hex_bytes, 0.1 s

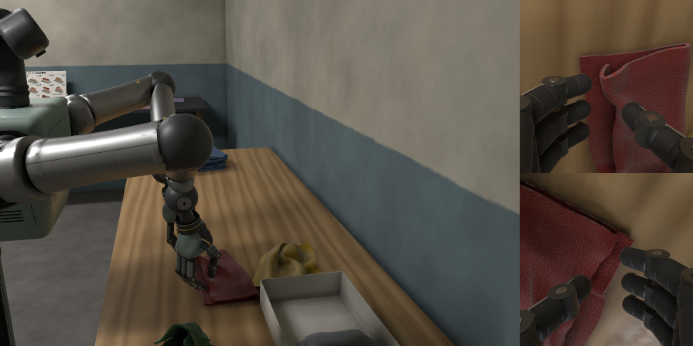R -142 604 1087, 17 97 16, -71 23 -66, 24, tips 0 -22 145, 23 20 146, 0 20 146, -23 20 146. L -205 603 1284, 23 97 5, 95 -24 19, 25, tips 0 22 145, 23 -21 146, 0 -21 146, -23 -21 146. Base. Camera 674, 0 29 96, 100 0 0

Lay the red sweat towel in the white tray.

7D27DB7CD7E47EB78FB758007D780080082980080082A80080082A80084D8107CF800800800B5C8008298008007D68008007D68008007D6800800800800
